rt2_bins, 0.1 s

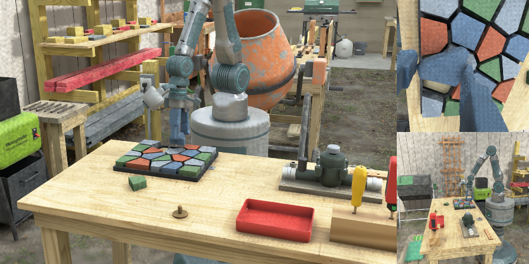R 353 -187 89, 19 -6 -98, 92 -35 20, 67. Base. Camera 1851 46 625, -94 -9 -33, -10 100 -1

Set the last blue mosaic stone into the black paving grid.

0 123 111 126 128 127 119 93 128 128 128
